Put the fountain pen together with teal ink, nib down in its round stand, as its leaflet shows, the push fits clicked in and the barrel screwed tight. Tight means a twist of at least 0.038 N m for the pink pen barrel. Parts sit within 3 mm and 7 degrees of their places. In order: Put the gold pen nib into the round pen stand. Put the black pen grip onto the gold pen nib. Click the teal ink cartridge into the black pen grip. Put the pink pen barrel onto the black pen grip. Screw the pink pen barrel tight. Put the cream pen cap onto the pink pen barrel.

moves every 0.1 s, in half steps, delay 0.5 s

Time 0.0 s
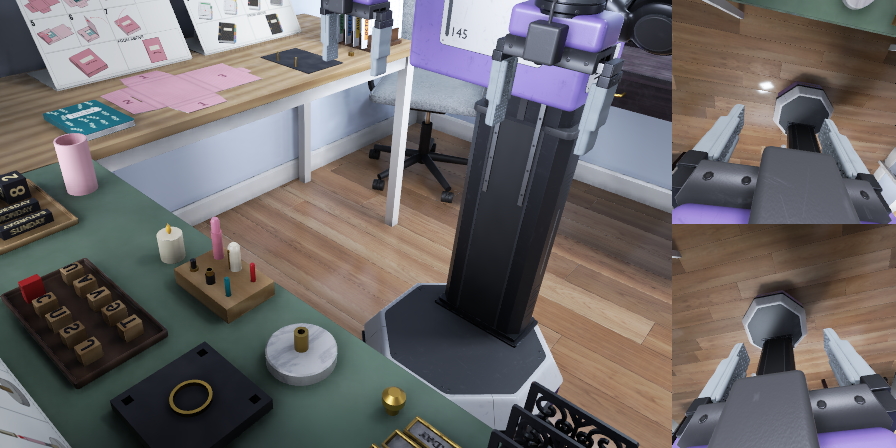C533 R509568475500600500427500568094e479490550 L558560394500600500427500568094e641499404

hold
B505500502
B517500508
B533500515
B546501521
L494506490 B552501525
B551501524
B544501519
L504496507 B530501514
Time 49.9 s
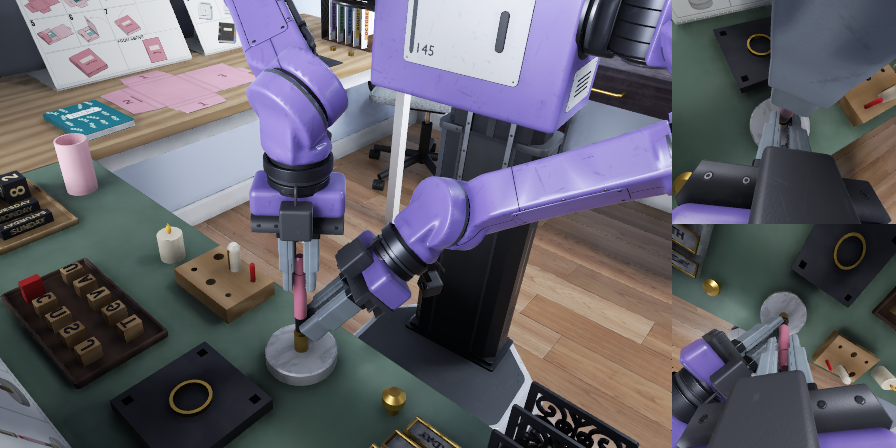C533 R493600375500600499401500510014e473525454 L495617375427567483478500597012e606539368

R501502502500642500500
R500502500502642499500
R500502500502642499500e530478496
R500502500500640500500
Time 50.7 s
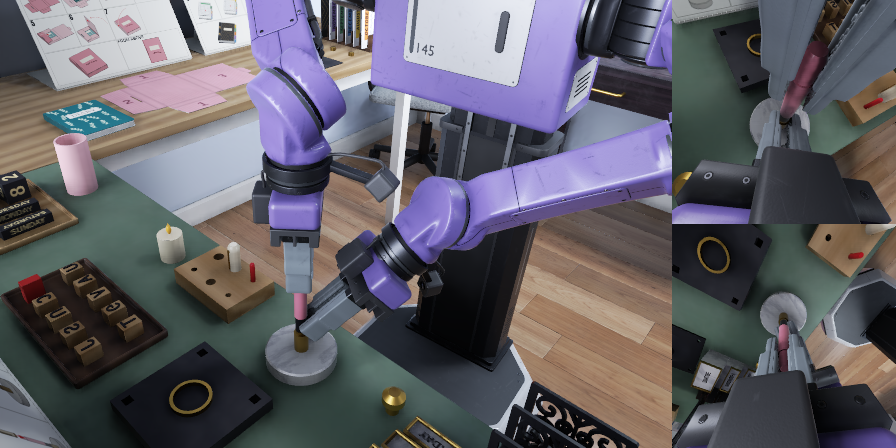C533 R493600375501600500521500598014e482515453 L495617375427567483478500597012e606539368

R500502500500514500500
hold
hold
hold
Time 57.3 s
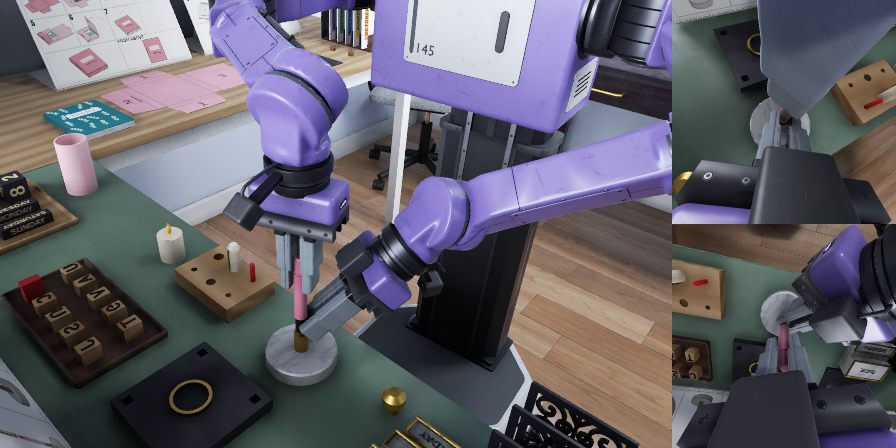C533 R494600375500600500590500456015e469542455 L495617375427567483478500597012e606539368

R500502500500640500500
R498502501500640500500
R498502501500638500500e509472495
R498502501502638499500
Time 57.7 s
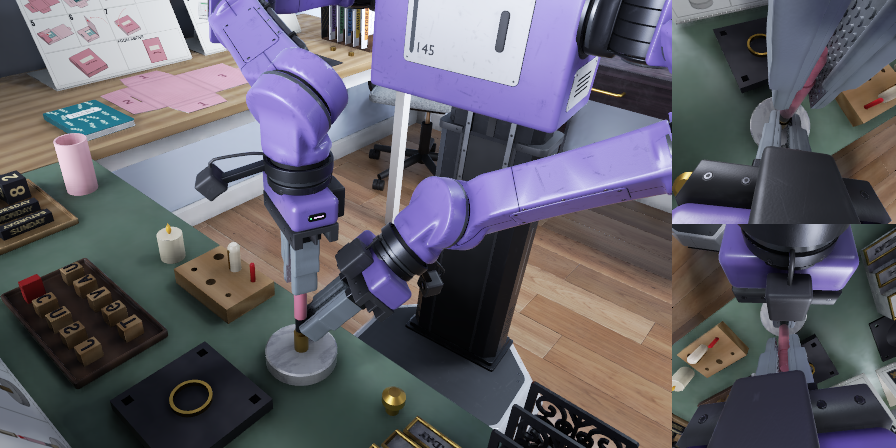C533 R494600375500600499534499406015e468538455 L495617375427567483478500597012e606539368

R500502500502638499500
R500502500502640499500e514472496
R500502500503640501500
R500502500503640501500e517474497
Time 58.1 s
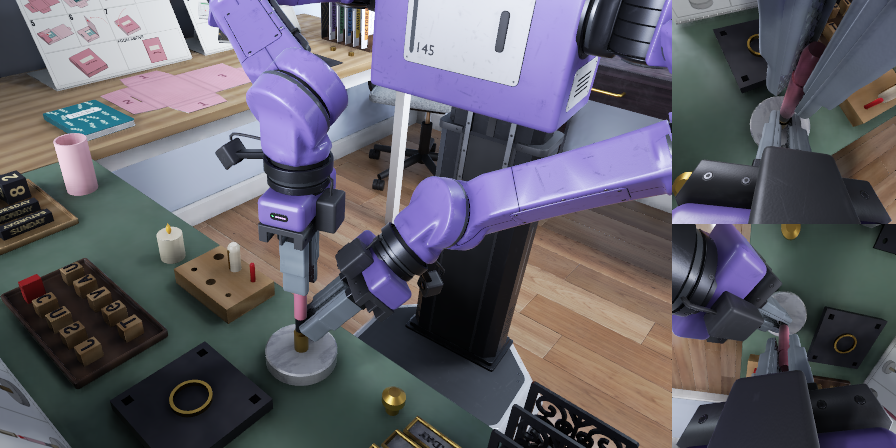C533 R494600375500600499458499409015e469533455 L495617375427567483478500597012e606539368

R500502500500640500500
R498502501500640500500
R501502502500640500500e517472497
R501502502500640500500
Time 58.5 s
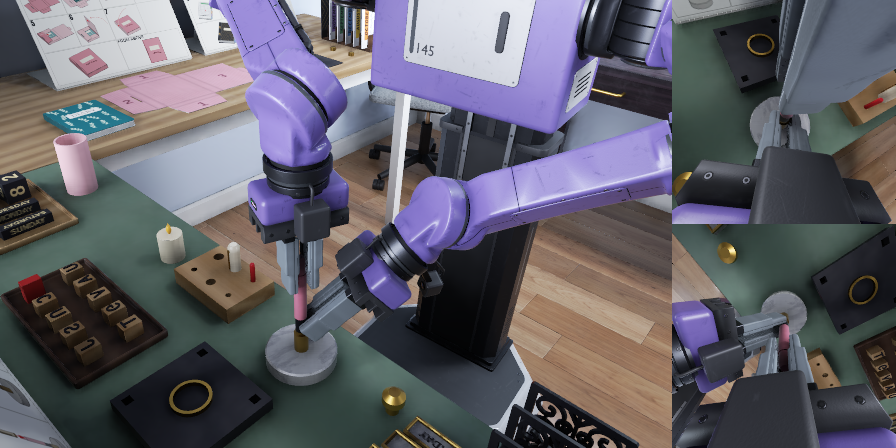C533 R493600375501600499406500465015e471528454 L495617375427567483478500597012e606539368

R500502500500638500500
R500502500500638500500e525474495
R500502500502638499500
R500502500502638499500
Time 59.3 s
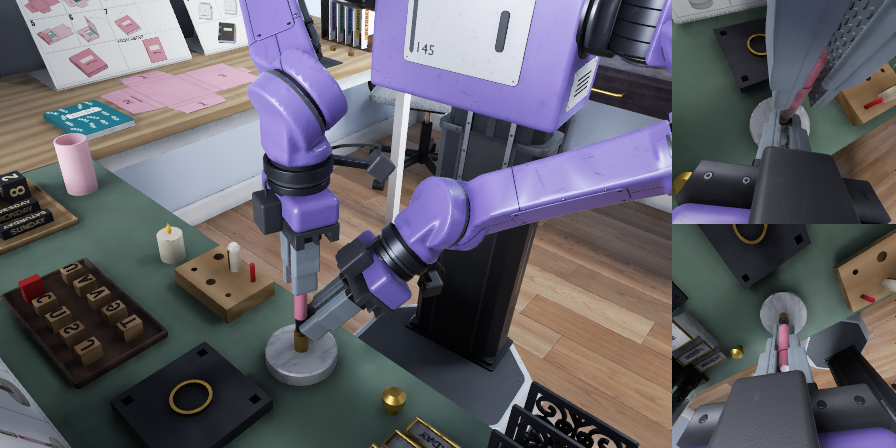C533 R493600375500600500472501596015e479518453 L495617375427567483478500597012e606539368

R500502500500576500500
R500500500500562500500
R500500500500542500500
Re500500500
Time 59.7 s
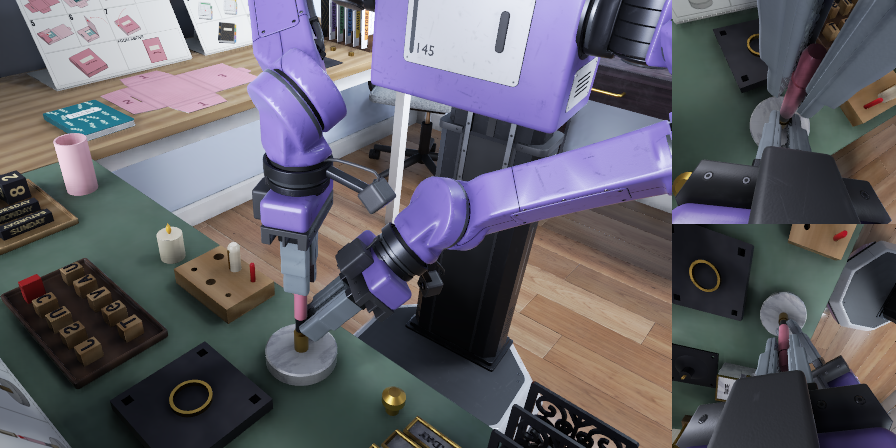C533 R493600375500600500533500594015e482515453 L495617375427567483478500597012e606539368

hold
hold
hold
hold
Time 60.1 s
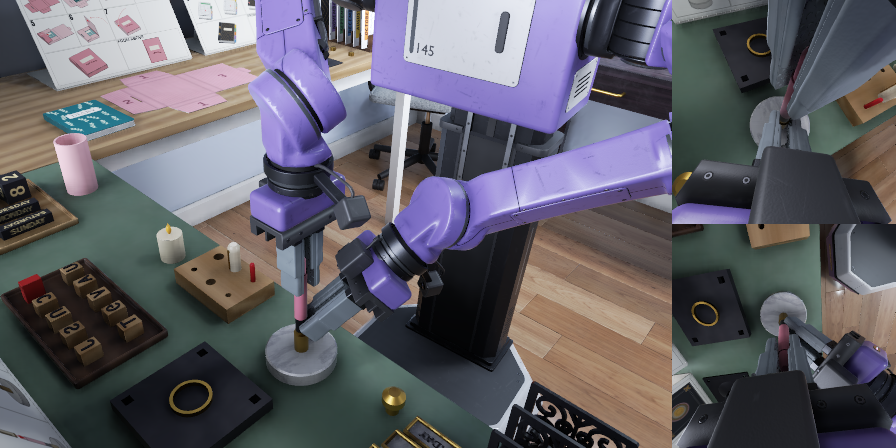C533 R493600375500600500569500573015e486513452 L495617375427567483478500598012e606539368

R500500500500500500511
hold
hold
hold
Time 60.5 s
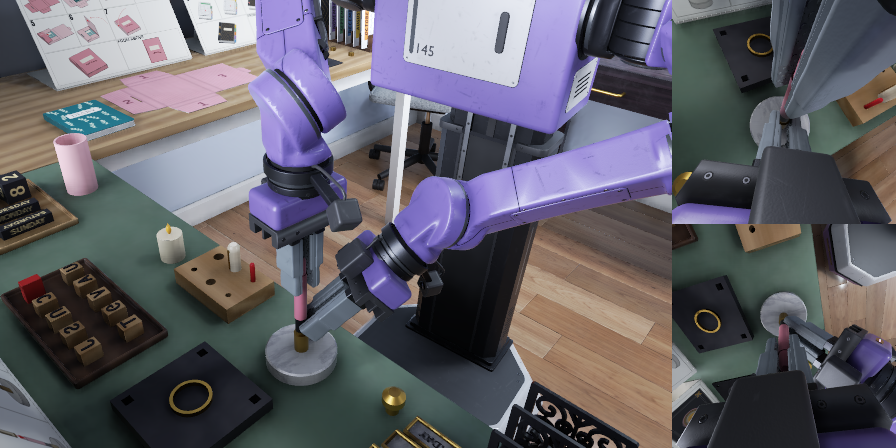C533 R493600375500600500573500568015e486513452 L495617375427567483478500597012e606539368

R500500500500484500500
R500498500500456500500
R498498501500422500500
R498500501500394500500e472516504
R500500500500378500500
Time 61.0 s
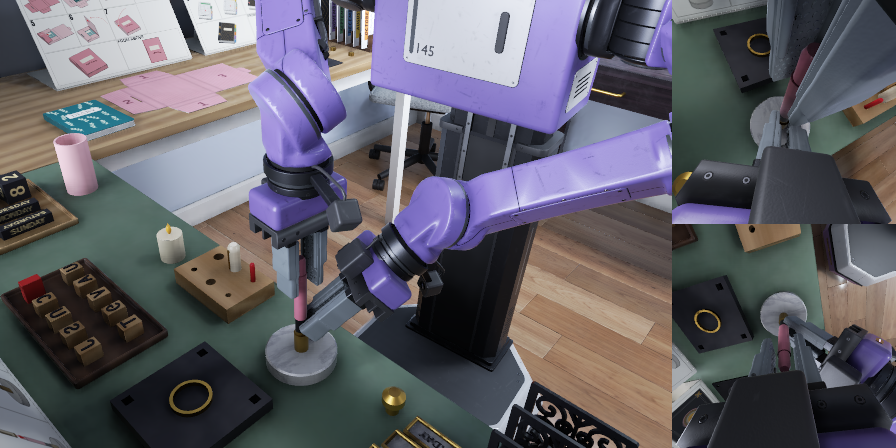C533 R493600375500600500573500568026e486513452 L495617375427567483478500597012e606539368

R500500500500368500500
R500500500500366500500e470528504
R500500500500364500500
R500500500498364501500
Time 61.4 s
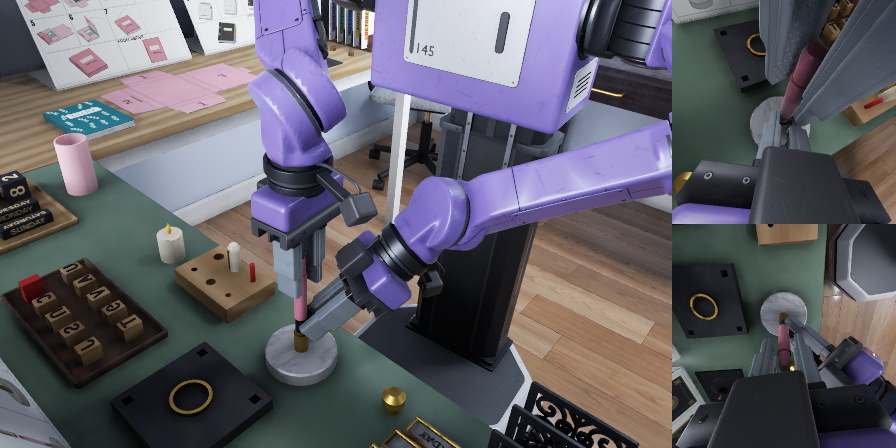C533 R493600375500600500553500585026e485513452 L495617375427567483478500597012e606539368

R498500501498364501500e472528504
R500500500500364500500
R500500500500364500500
R500500500500362500500e479534503
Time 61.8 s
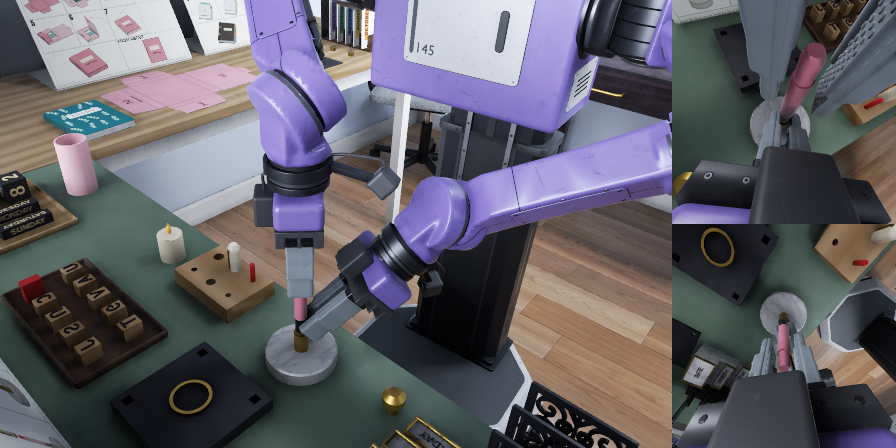C533 R494600375500600500474500597026e479518453 L495617375427567483478500597012e606539368

R500500500500362500500
R499500503500362500500
R500500500498364501500e483532503
R500500500498364501500
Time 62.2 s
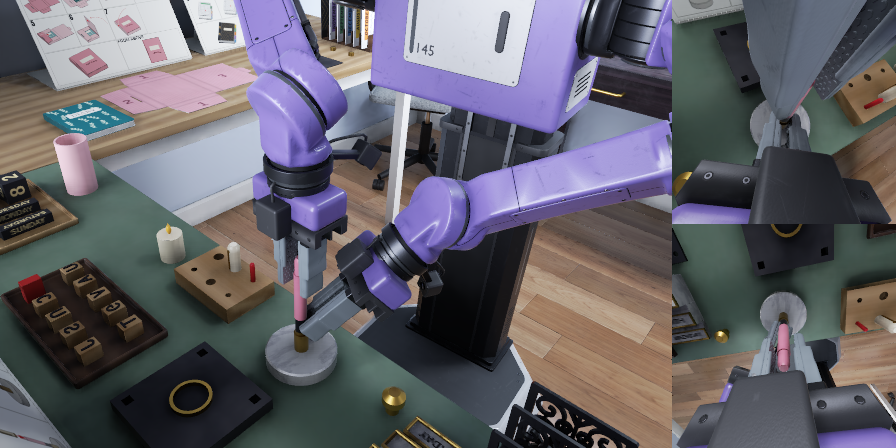C533 R493600375500600500420500560026e476521454 L495617375427567483478500597012e606539368

R500500500498364501500
R500500500499372503500e491528501
R500500500500386500500
R500500500500416500500
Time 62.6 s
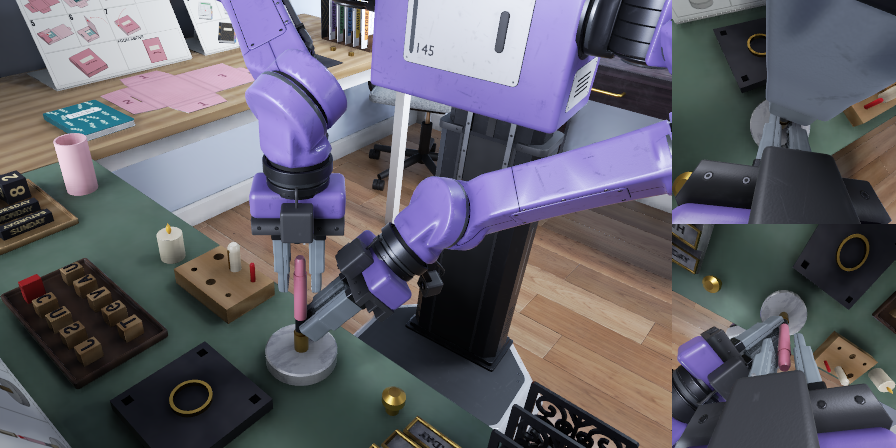C533 R493600375501600500401501488026e473526454 L495617375427567483478500597012e606539368

R498500501500450500500
R500500500
hold
R500500500500498500475
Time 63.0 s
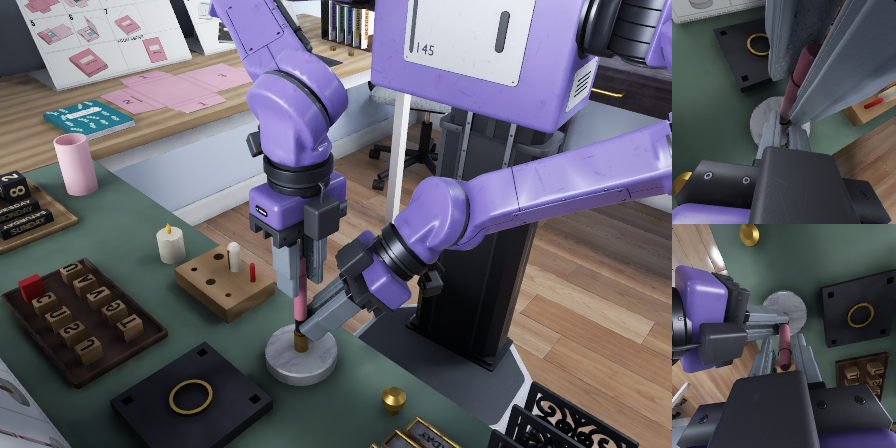C533 R494600375500600500435500424026e470530455 L495617375427567483478500597012e606539368

hold
hold
hold
hold
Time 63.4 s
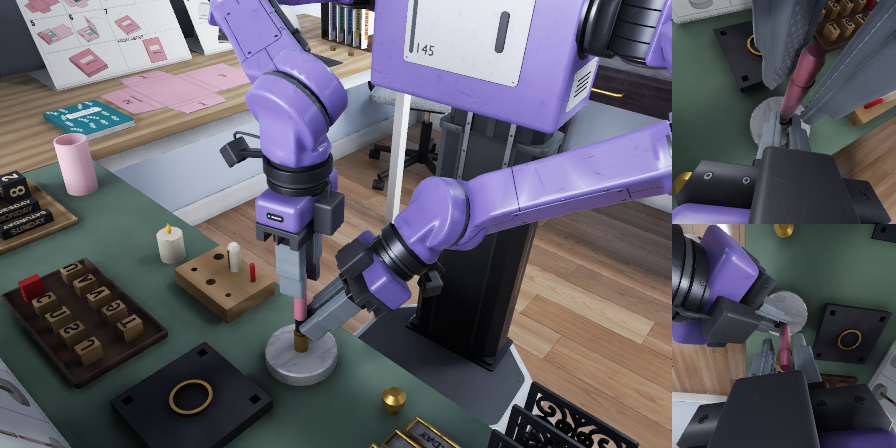C533 R493600375500600500460500409026e470533455 L495617375427567483478500597012e606539368

hold
R500500500500528500507
R500502500500560500500e503488501
R500502500500590500500
R500502500500610500500e506482499
R500502500500618500500
R500502500500622500500
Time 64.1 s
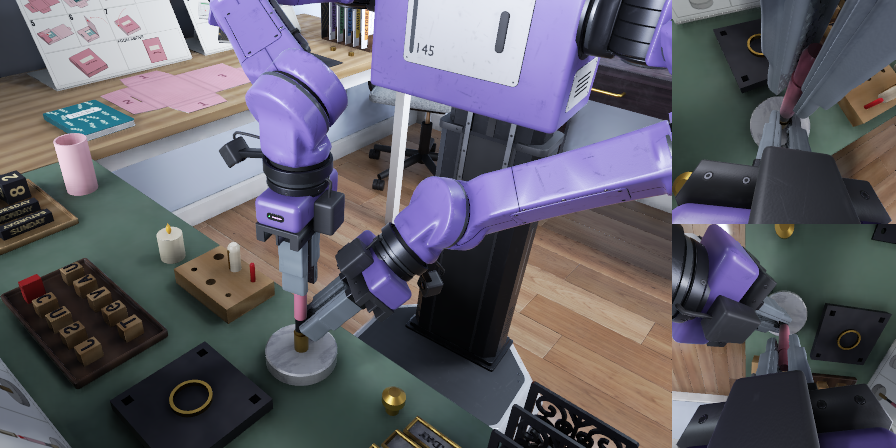C533 R493600375500600500460500409014e470533455 L495617375427567483478500597012e606539368

R500500500502624499500e512478497
R500500500502624499507
R500500500500624500500
R501500502500624500500
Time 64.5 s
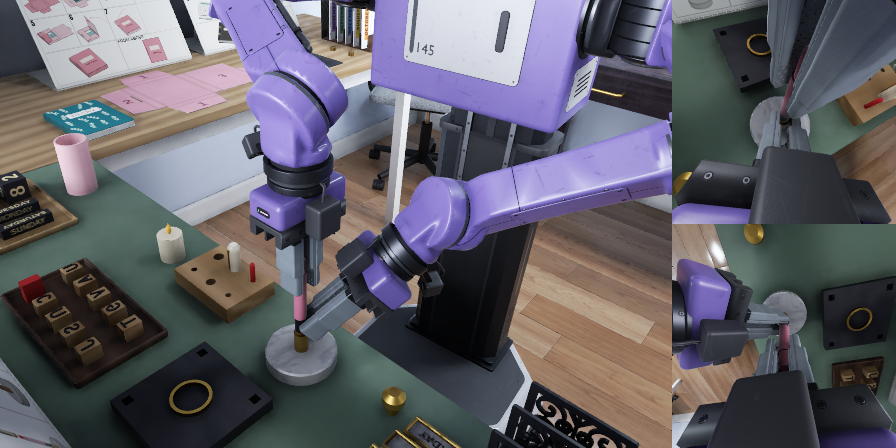C533 R493600375500600499427500431015e471530454 L495617375427567483478500598011e606539368

R501500502500624500500e515474498
R500500500499624498500
R500500500500624500500
R499500498500624500500e519476501
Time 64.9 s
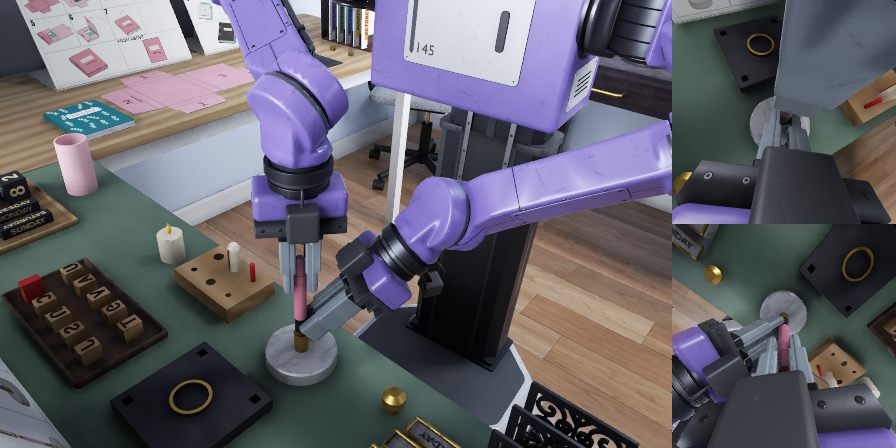C533 R493600375500600500400500493015e472527454 L495617375427567483478500598011e606539368

R500500500500620500500
R498500501500614500500
R498500501500602500500
R498500501500590500500
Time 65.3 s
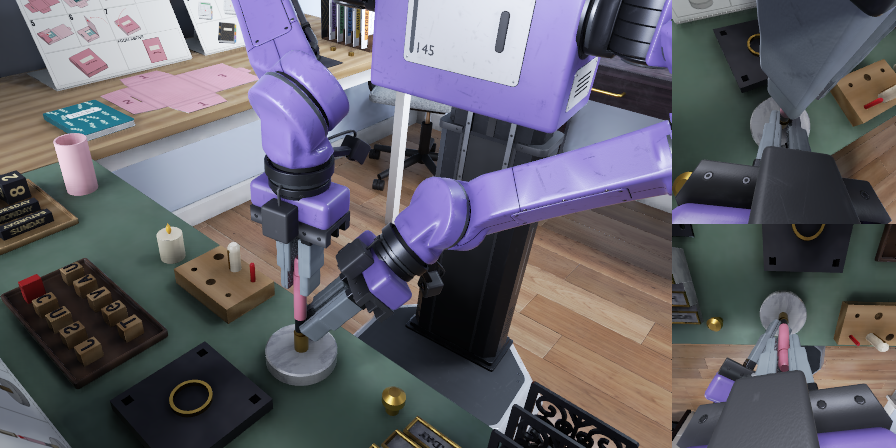C533 R494600375500600500418500558015e475522454 L495617375427567483478500597011e606539368

R498500501500576500500e512488497
R498498501500562500500
R500500500500542500500
hold
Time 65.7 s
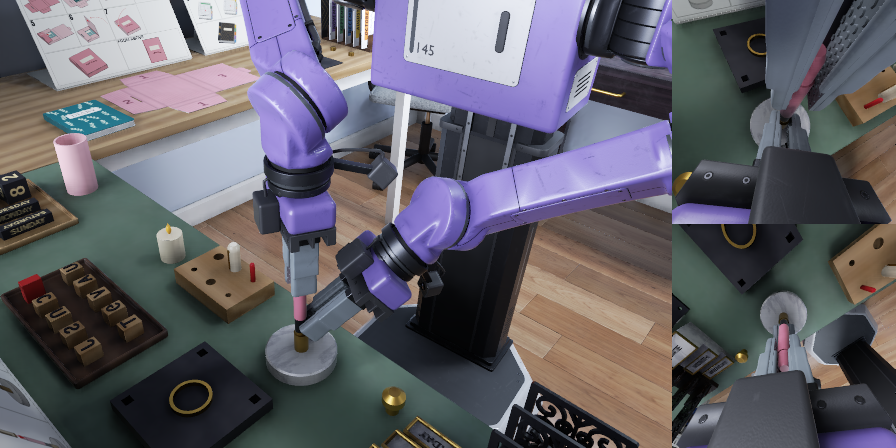C533 R494600375500600500472500596015e479518453 L495617375427567483478500598011e606539368

hold
hold
hold
R501500502500544500506
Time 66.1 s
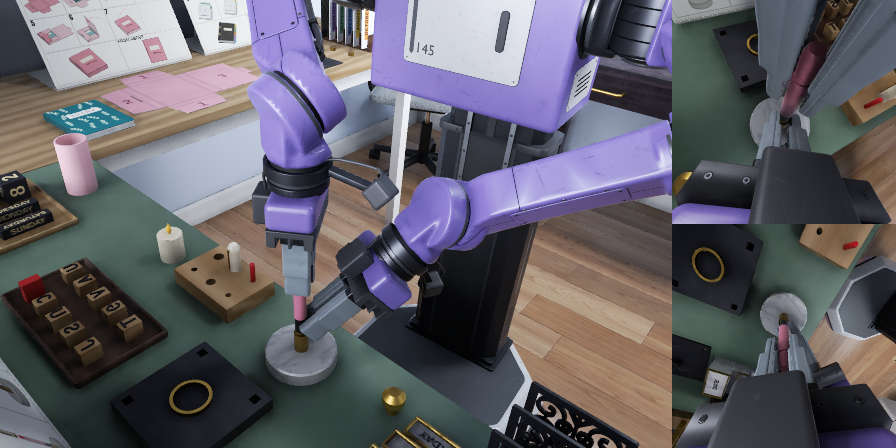C533 R493600375500600500517500598015e481516453 L495617375427567483478500598011e606539368

R501500502500582500500
R498500501500580500500
hold
hold
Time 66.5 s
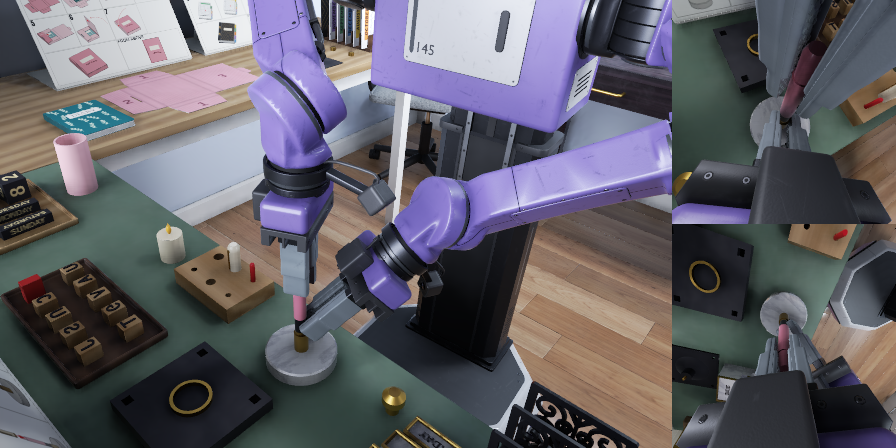C533 R493600375500600500527500596015e482515453 L495617375427567483478500598011e606539368

R500500500500508500500
Re496504500
hold
hold
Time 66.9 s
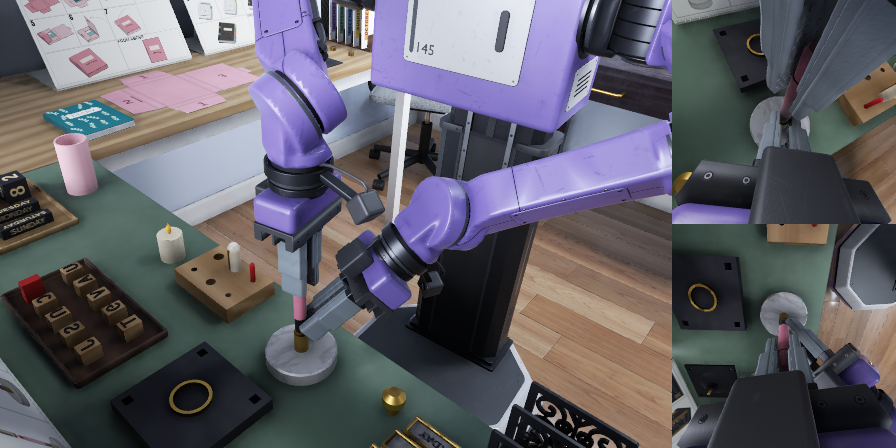C533 R493600375500600499558500582015e485513452 L495617375427567483478500598011e606539368

hold
hold
R501500502500500500512 L500500500500500500523
hold
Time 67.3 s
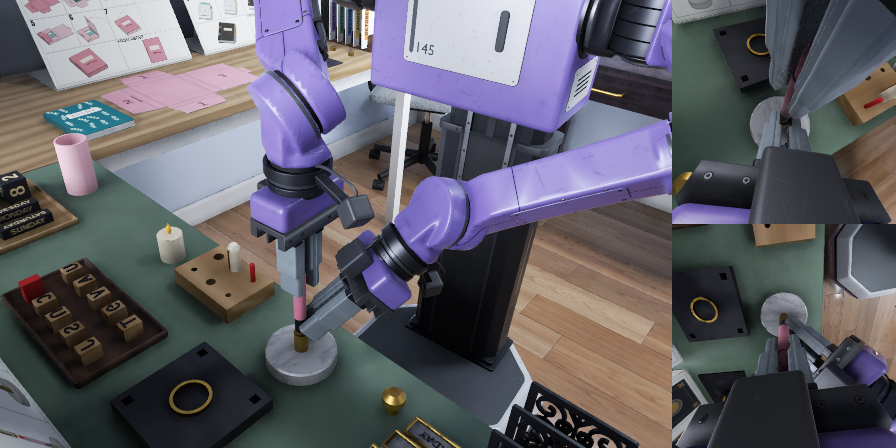C533 R493600375500600499562500578015e485513452 L495617375427567483478500598011e606539368

R500498500
hold
hold
hold
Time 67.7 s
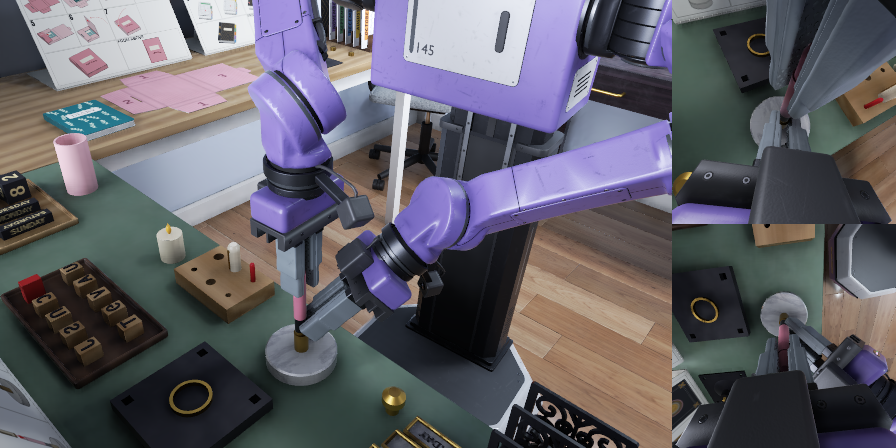C533 R493600375500600499562500578017e484513452 L495617375427567483478500598011e606539368

R500488500500494500500 L514488504
R500474500500486500500 L532472507
R500452500500474500500 L555448512
R499438503500464500500 L576428516501498497500
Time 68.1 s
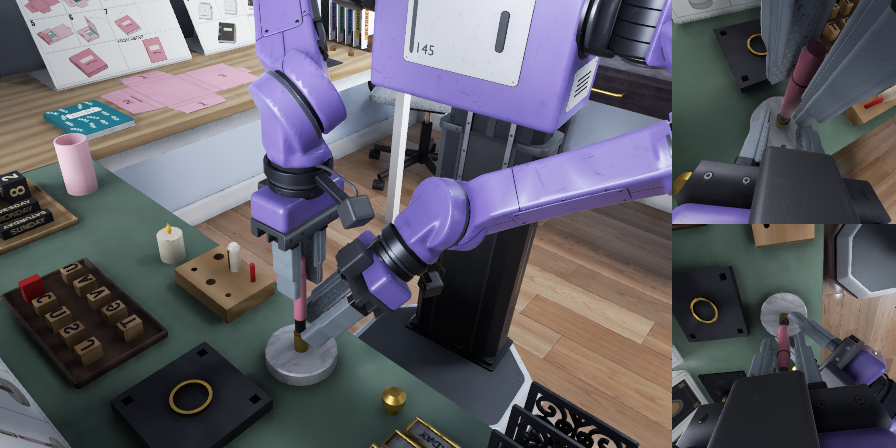C533 R493600375500600499562500578027e484513452 L495617375427567483478500598034e606539368

R499432505500458500500 L590414515503496494500
R493436511500454500500 L597408511507490489500
R484462525500452500500e468480525 L589414502512484481500
R474490538500452500503 L579422494516478475500
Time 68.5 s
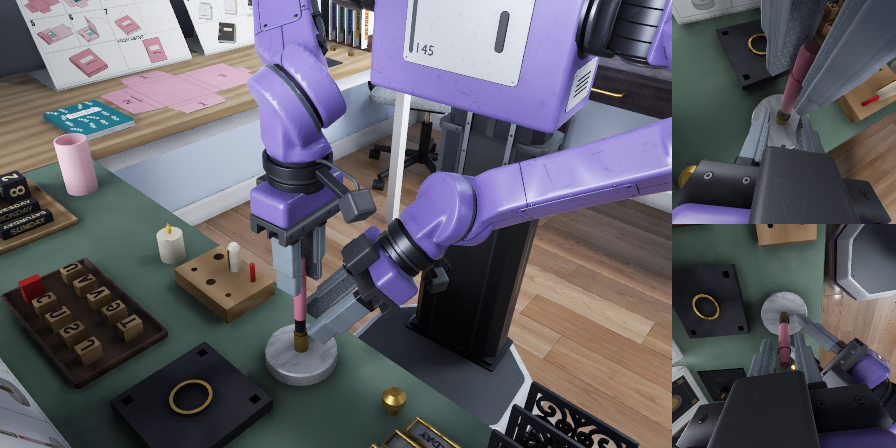C533 R493598375500600499559500581027e484513453 L497614375427567483478500597034e608538368

R464518550500452500500 L566432487519474468500
R459534556500452500500 L560438484521470465500
R457540562500452500500 L557440483521470465500
R457542562502452499500e441504541 L556442481521470465500
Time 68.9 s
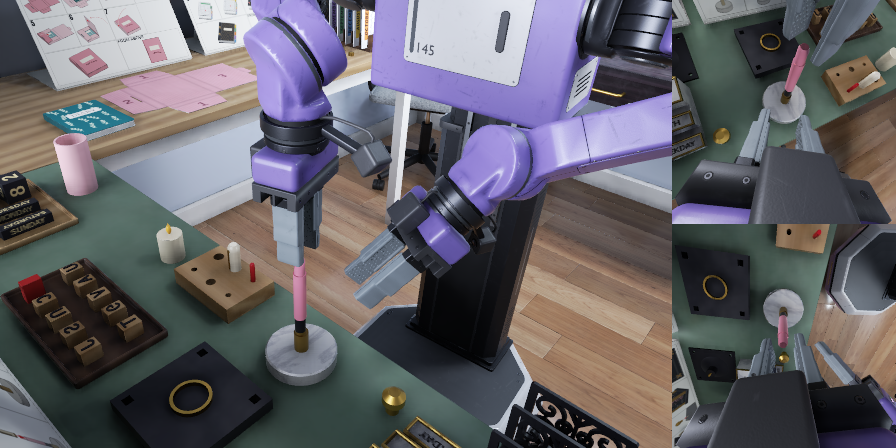C533 R493588376500600499539501592027e483509455 L512601377430569482475499597034e622529371

R457542562501452502500e441508541 L555440482521470465500
R457544562501452502500 L555440482521470465500
R457544562500452500500 L555440482521470465500e498460520
R458544563502452499503 L556440484521470465500e495462519
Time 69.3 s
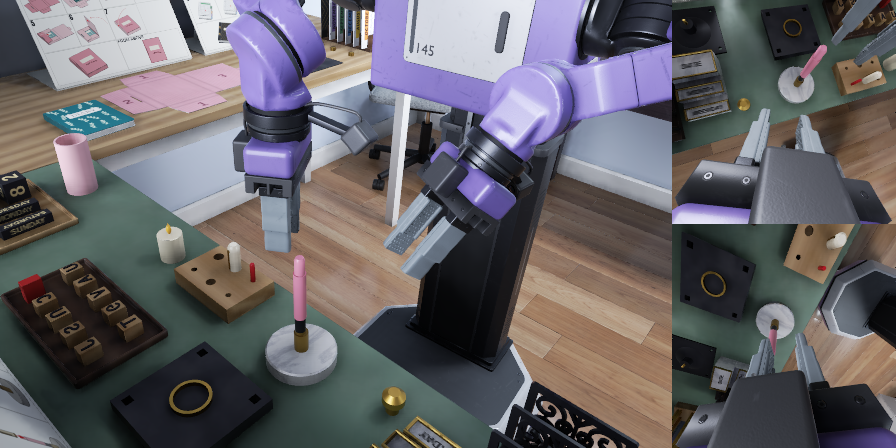C533 R486591385500600499509501600030e473506462 L524589375447583481458494591034e632515377

R458544563502454499500 L556440484523470464500e489462518
R457542562500454500500 L554438485522470466500
R458542559500454500500 L553440483522470466500
R461538557500456500500 L549442485520472467500
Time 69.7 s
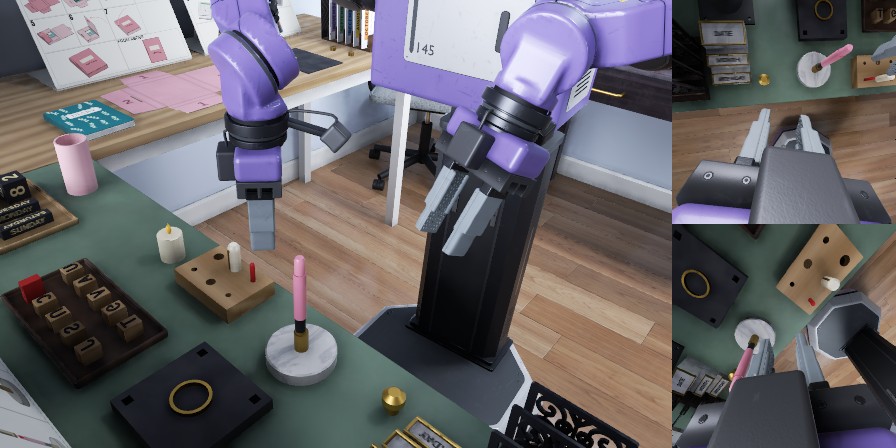C533 R479598394500600499482501598030e464507469 L533579372466593484443493582034e633508381

R468532548501464502500 L541452488516476472500
R475524537501474502500 L532462491513482479500
R485516522501484502500 L519476493508488486500
hold
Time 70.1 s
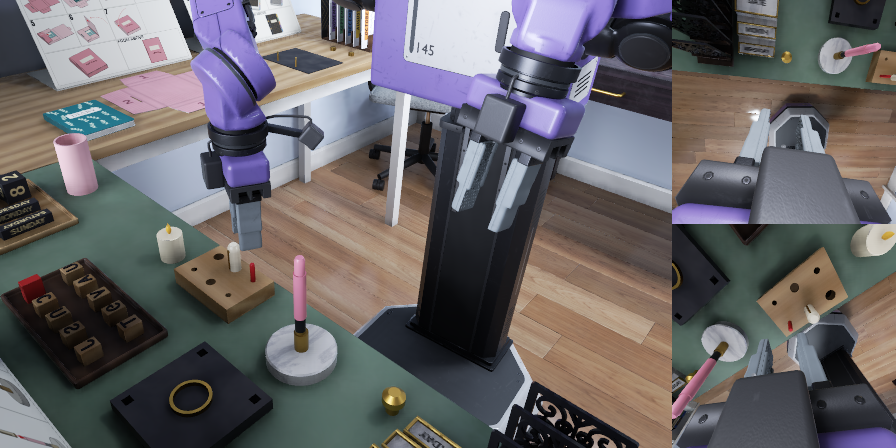C533 R473604403500600499460501592033e457509474 L541571370483598491430495572034e632504383

hold
L502498499
hold
hold
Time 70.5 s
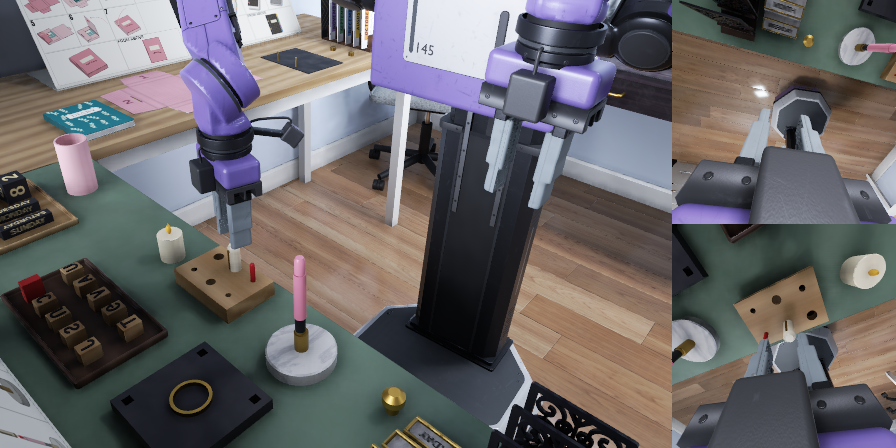C533 R468609410500600500443500582033e452511481 L547564368498600499421499562034e630498386

R500518500500500500497e495516499
R497538499
R497554499
R497554499
R498540501
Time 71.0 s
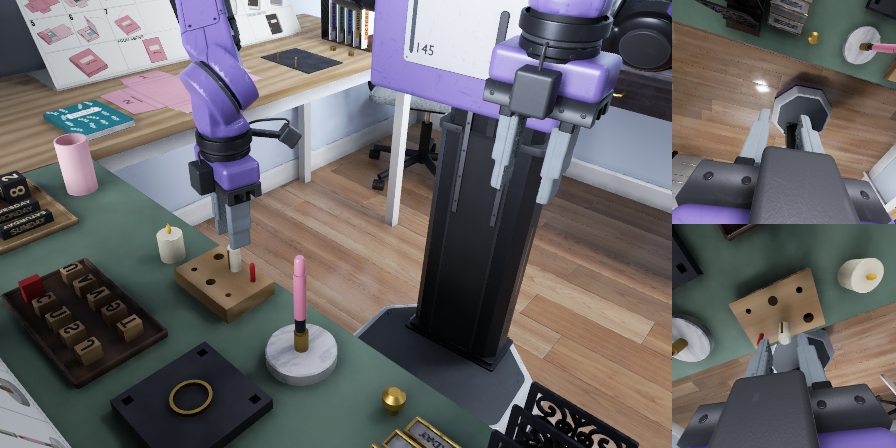C533 R467610411500600500441500581033e451512481 L548563368500600500420500560034e629496387

hold
hold
hold
hold
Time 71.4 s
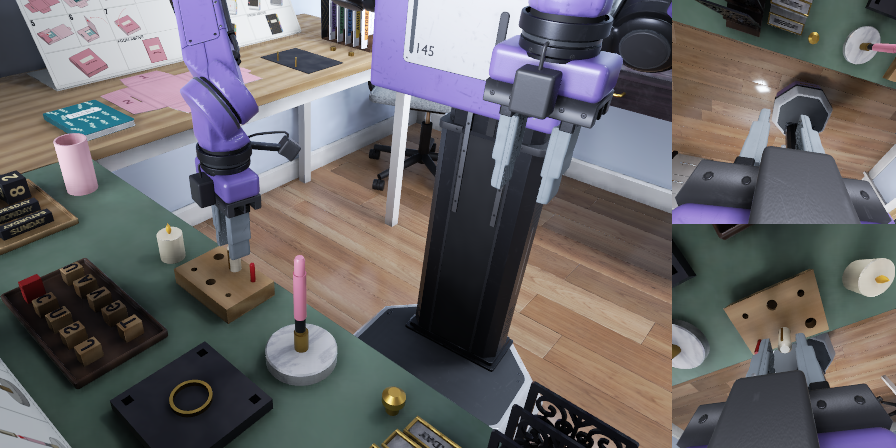C533 R467616411500600500441500581030e450515480 L548563368500600500420500560034e629497387

R500500500499500498470
hold
hold
hold
hold
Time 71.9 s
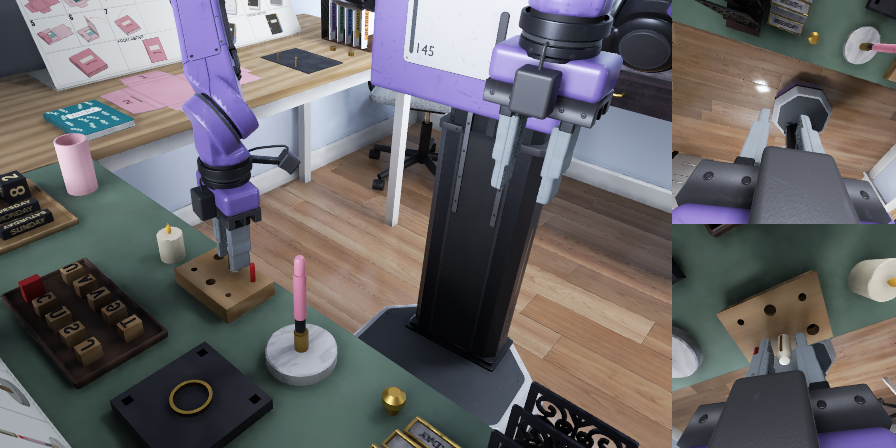C533 R467619411500600500441500581030e450517479 L548563368500600500420500560034e629497387

hold
R500482500
R500460500
R500428500e501466522
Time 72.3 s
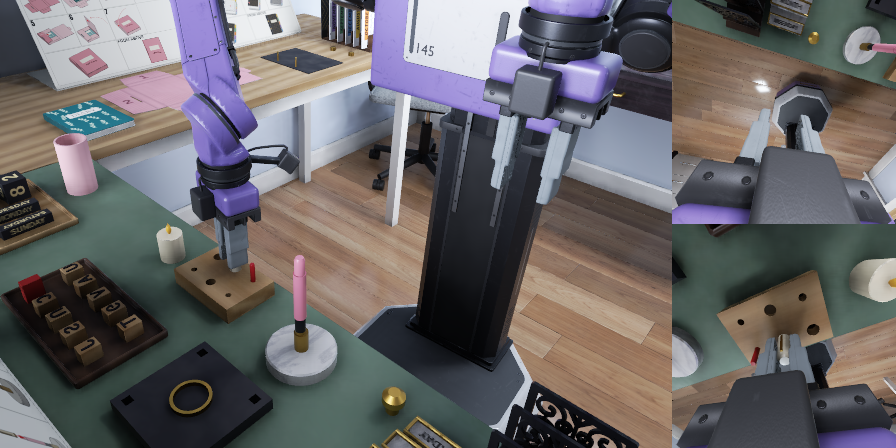C533 R467619411500600500441501581016e450518479 L548563368500600500420500560034e629497387

R501402502e502456531
R501382502e505448536
R502370499e509444536
R506366494e516444528
R513368483e524448514
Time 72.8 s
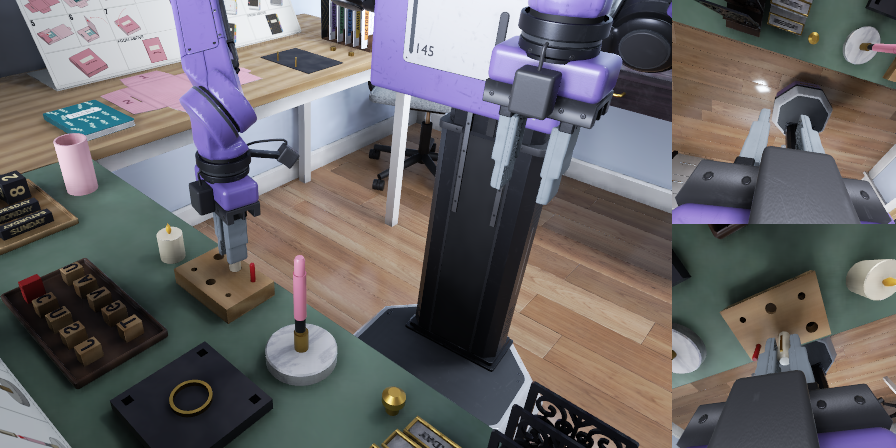C533 R467614411500600499441501581016e450515481 L548563368500600500420500560034e629497387

R530382460e535458484
R546404436e547470454
R562434411e558486425
R573462398e564502407
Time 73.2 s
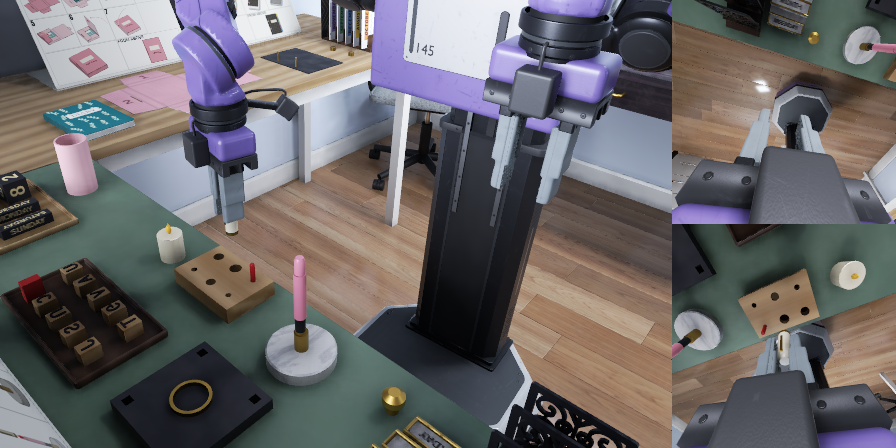C533 R467595411500600499441501581016e451506487 L548563368500600500420500560034e629496387

R579484390e570518397
R581494389e575528397
R578502391e578538402
R573506398e578546411
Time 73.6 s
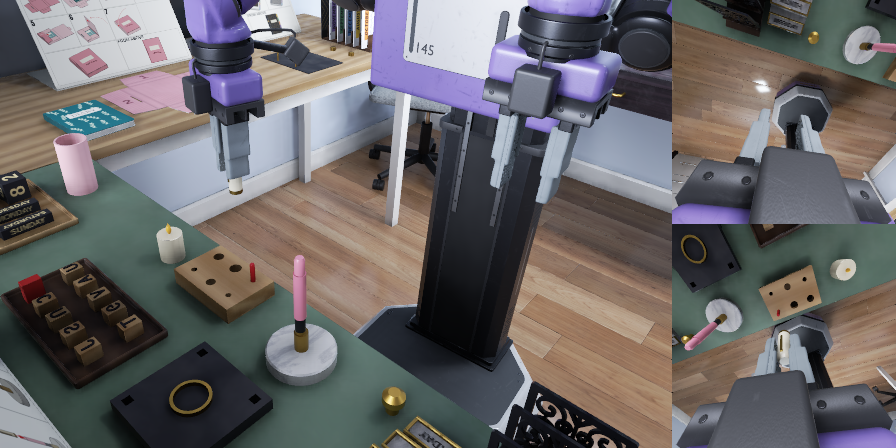C533 R473578403500600500441500581016e458500482 L548563368500600500420500560034e629497387

R556520424498500501500e561544433
R537532451
R517528477
R504518491
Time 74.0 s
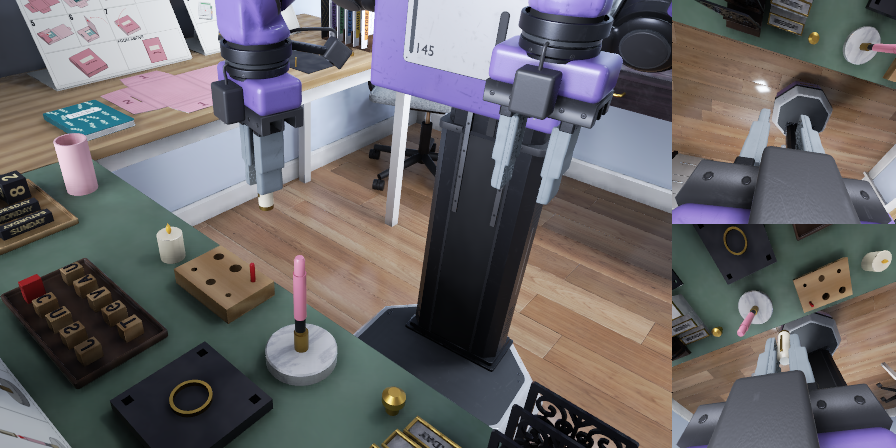C533 R486576385500600501441500581016e470504466 L548563368500600500420500560034e629496387

hold
hold
hold
R500506500
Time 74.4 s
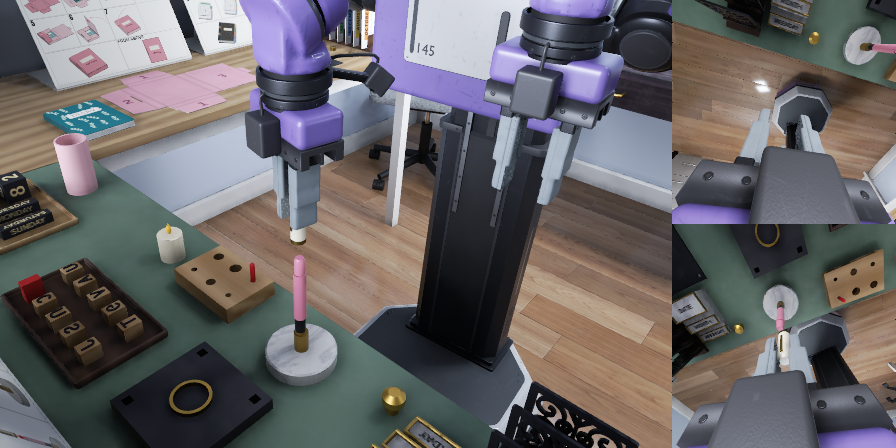C533 R493580375500600500441500581016e478510457 L548563368500600500420500560034e629496387

R499510498
R499514498
R499514498
R500516500
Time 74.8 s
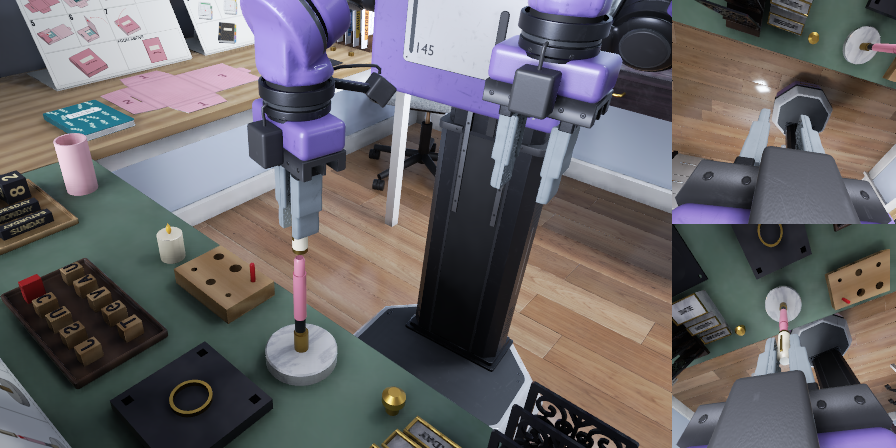C533 R493580375500600500441500581016e478511456 L548563368500600500420500560034e629496387

R500516500
R500512500
hold
hold
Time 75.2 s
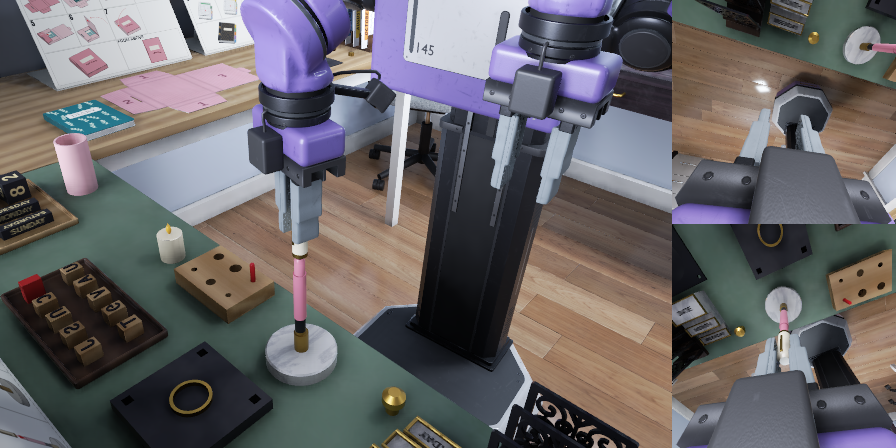C533 R493582374500600500441500581016e479512456 L548563368500600500420500560034e629496387

hold
R501510502
R501520502
R500526500
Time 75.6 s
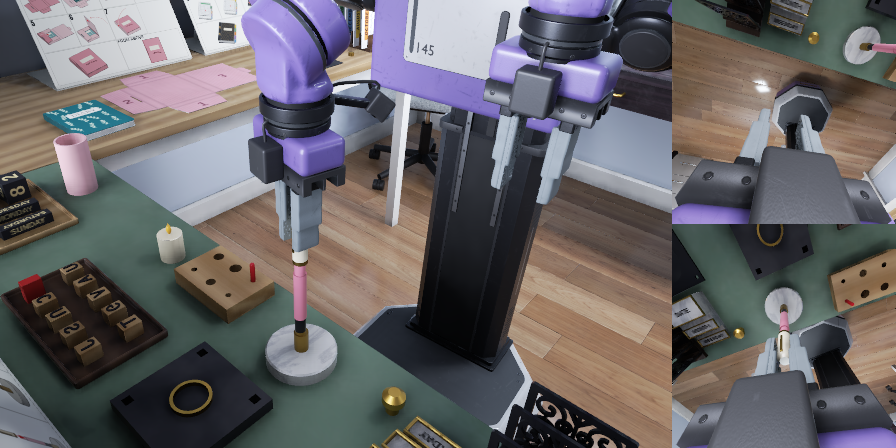C533 R493584374500600500441500581016e478512455 L548563368500600500420500560034e629496387

R500526500
R500522500
R500520500
R501520502
hold
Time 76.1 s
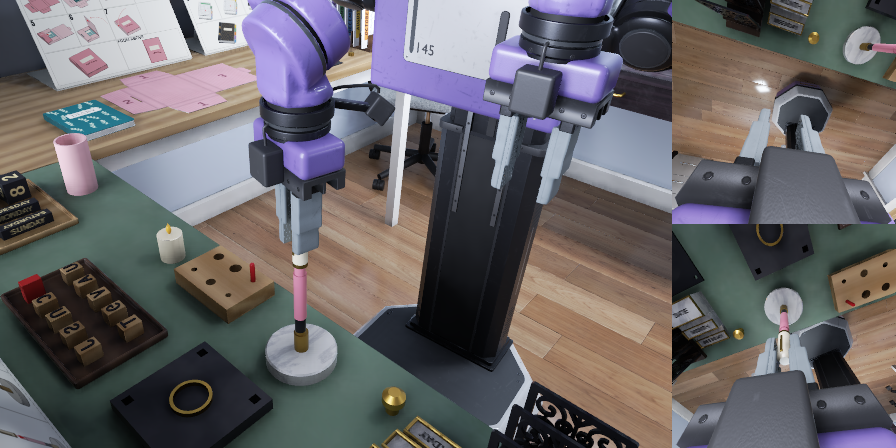C533 R493586374500600500441500581016e478513455 L548563368500600500420500560034e629496387

hold
hold
R500510500
R500502500502500499516
